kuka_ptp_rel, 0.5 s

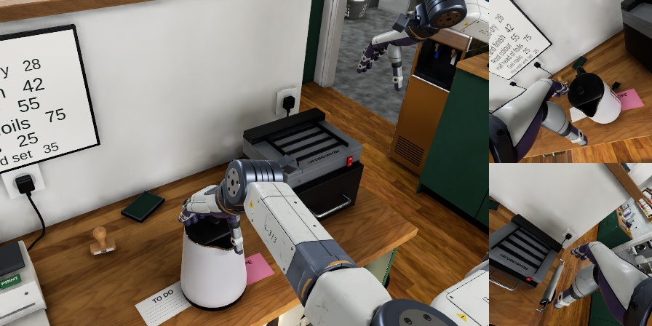R joints 112 15 -76 84 -106 97 -114, 577 2 412, 0 0 -100, 100 0 0, 96, tips 15 -12 123, 21 106 124, 4 106 125, -13 107 122, -28 104 102. L joints 22 108 -22 108 90 -52 26, 475 515 250, 1 0 -100, -98 -17 -1, 96, tips 15 12 123, 21 -106 124, 4 -106 125, -13 -107 122, -28 -104 102. Torso joints 761. Camera -33 805 847, 66 -45 -59, -55 -84 3

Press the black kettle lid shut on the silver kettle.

R: PTP_REL {A1 -0.01, A2 -0.32, A3 -0.10, A4 -0.41, A5 -0.06, A6 -0.06, A7 -0.11}
L: PTP_REL {A1 1.60, A2 0.91, A3 -8.69, A4 2.42, A5 -3.22, A6 6.89, A7 2.26}
